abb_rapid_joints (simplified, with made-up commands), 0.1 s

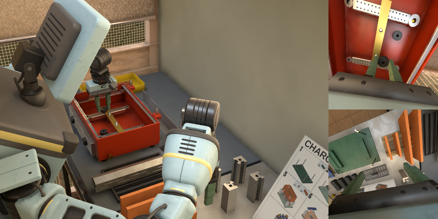R joints 129 56 -70 104 -79 115 -129, 476 -319 242, 0 0 -100, 0 100 0, 110. L joints 120 77 -82 127 94 -95 145, 397 357 101, 0 0 -100, -100 -9 0, 29. Torso joints 346. Base. Camera 107 -1007 943, 32 79 -53, 93 -37 0
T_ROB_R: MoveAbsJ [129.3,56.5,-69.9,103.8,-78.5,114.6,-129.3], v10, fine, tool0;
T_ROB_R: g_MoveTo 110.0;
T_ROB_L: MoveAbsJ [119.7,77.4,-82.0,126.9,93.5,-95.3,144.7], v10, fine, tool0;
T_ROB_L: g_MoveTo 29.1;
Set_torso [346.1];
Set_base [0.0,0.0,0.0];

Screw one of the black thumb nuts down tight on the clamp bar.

T_ROB_R: MoveAbsJ [129.3,56.5,-69.9,103.9,-78.5,114.7,-129.3], v10, fine, tool0;
T_ROB_L: MoveAbsJ [119.2,75.0,-81.6,122.6,92.8,-95.6,142.7], v200, fine, tool0;
T_ROB_L: g_MoveTo 0.4;
